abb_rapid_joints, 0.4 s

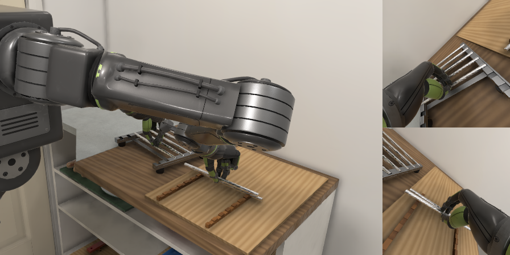R joints 78 63 -111 121 13 -55 92, 467 -254 53, 18 0 -98, 98 -1 18, 4, tips 14 36 124, 24 55 125, 6 56 125, -10 42 57, -21 41 52. L joints 69 28 -95 101 27 -65 78, 516 40 44, 9 -2 -100, -98 18 -9, 0, tips 16 -42 123, 23 -54 125, 6 -56 123, -10 -42 57, -22 -42 52. Torso joints 459. Base. Camera -238 -731 524, 72 59 -37, 65 -76 4
T_ROB_R: MoveAbsJ [77.5,63.3,-111.5,120.8,13.2,-55.4,92.2], vmax, fine, tool0;
T_ROB_R: g_MoveTo 4.4;
T_ROB_R: Set_thumb [14.5,36.2,123.7];
T_ROB_R: Set_index [23.7,55.5,125.3];
T_ROB_R: Set_middle [6.1,55.9,124.8];
T_ROB_R: Set_ring [-10.2,41.6,56.9];
T_ROB_R: Set_little [-21.4,40.5,52.0];
T_ROB_L: MoveAbsJ [68.7,28.4,-94.7,101.2,26.5,-65.2,78.4], vmax, fine, tool0;
T_ROB_L: g_MoveTo 0.0;
T_ROB_L: Set_thumb [15.7,-42.1,122.6];
T_ROB_L: Set_index [22.9,-54.0,124.8];
T_ROB_L: Set_middle [5.8,-55.6,123.5];
T_ROB_L: Set_ring [-10.3,-42.4,57.0];
T_ROB_L: Set_little [-21.9,-42.0,51.7];
Set_torso [458.8];
Set_base [0.0,0.0,0.0];

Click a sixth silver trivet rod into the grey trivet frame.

T_ROB_R: MoveAbsJ [77.4,63.6,-111.4,121.2,13.1,-55.5,92.1], vmax, fine, tool0;
T_ROB_R: g_MoveTo 0.0;
T_ROB_R: Set_thumb [16.5,50.2,118.8];
T_ROB_R: Set_index [21.7,48.5,122.3];
T_ROB_R: Set_middle [6.2,49.9,121.8];
T_ROB_R: Set_ring [-10.3,42.8,55.4];
T_ROB_R: Set_little [-21.4,41.5,50.9];
T_ROB_L: MoveAbsJ [68.6,28.3,-94.8,101.1,26.5,-65.1,78.5], vmax, fine, tool0;
T_ROB_L: Set_thumb [15.7,-40.0,123.7];
T_ROB_L: Set_index [22.7,-53.7,124.8];
T_ROB_L: Set_middle [5.8,-55.7,124.5];
T_ROB_L: Set_ring [-10.1,-42.0,59.7];
T_ROB_L: Set_little [-21.0,-40.6,54.2];
